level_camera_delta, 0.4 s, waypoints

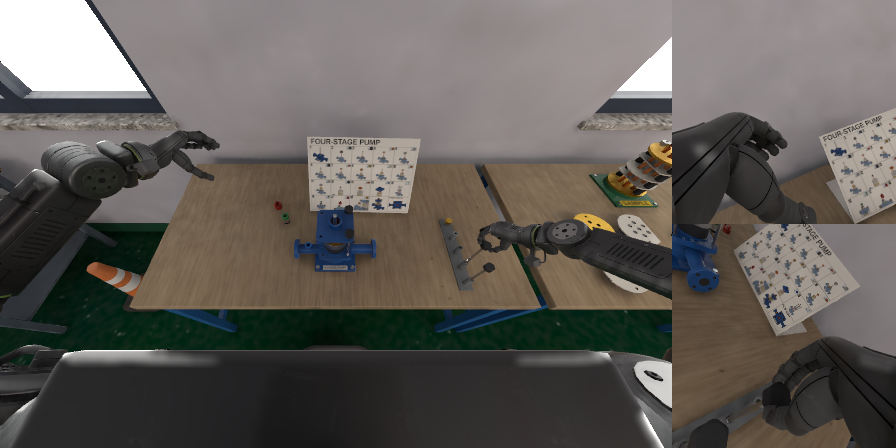R 456 603 311, 0 100 0, -50 0 87, 21, tips 13 22 104, 20 56 105, 5 56 105, -8 35 48, -18 35 43. L -280 347 392, 50 82 30, 0 34 -94, 65, tips 12 0 104, 18 -78 105, 3 -78 105, -11 -79 102, -23 -80 90. Base. Head 0 57. Camera 1590, 0 84 54, 100 0 0

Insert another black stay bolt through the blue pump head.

R470433497501494500485t501521493i499490497m500489496r500500500l500500500 L500500500500500500500t500500500i500500500m500500500r500500500l500500500 B500500500
